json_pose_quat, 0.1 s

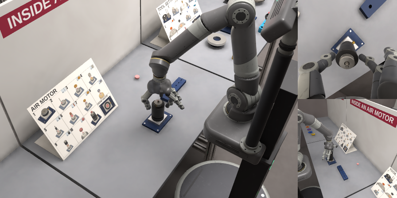R 416 133 117, 0 0 -100, -74 -68 0, 71, tips 0 -49 176, 30 111 168, 0 46 178, -30 112 167. Base. Camera -190 1100 1311, 40 -58 -71, -82 -57 1
{"arm": {"position": [0.416, 0.133, 0.117], "rotation": [0.001, -0.916, 0.402, -0.002], "gripper": 0.071, "thumb": [0.000, -0.049, 0.176], "index": [0.030, 0.111, 0.168], "middle": [0.000, 0.046, 0.178], "ring": [-0.030, 0.112, 0.167]}, "base": [0.000, 0.000, 0.000]}

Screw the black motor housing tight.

{"arm": {"rotation": [0.002, -0.928, 0.372, -0.001], "index": [0.030, 0.124, 0.158], "ring": [-0.030, 0.123, 0.158]}}
